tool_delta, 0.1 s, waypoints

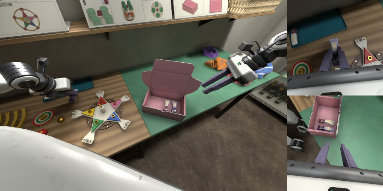R 313 339 349, -50 86 12, 28 3 96, 40. L -395 395 360, -13 86 50, 97 0 24, 19. Base. Head 18 49. Camera 1280, 0 75 66, 100 0 0

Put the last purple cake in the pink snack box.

R500501500500499499500 L494575478489500517497 B500500500 E498500
